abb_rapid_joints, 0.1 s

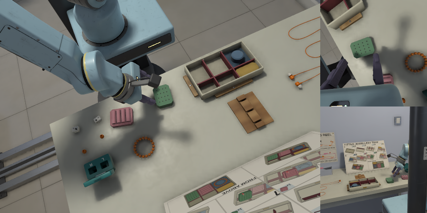R joints 53 42 53 138 0 10 93, 424 32 843, 16 52 -84, 95 -30 0, 65. Torso joints 464. Base. Camera 749 3 1419, -45 7 -89, 40 91 -13
MoveAbsJ [53.4,41.9,53.1,138.2,0.0,10.0,92.8], vmax, fine, tool0;
g_MoveTo 65.3;
Set_torso [464.0];
Set_base [0.0,0.0,0.0];

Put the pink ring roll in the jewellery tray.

MoveAbsJ [53.6,41.9,53.2,138.2,0.0,10.1,92.7], vmax, fine, tool0;
Set_base [0.0,-52.2,0.0];
